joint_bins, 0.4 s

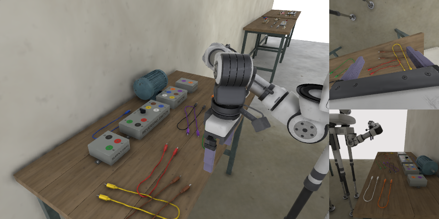R joints 7 111 -63 119 -58 101 -59, 417 307 262, 0 0 -100, 0 100 0, 110. Torso joints 593. Base. Camera 288 731 646, 49 -70 -52, -82 -58 0

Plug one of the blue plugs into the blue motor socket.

128 128 128 128 128 128 128 255 128 200 112 140
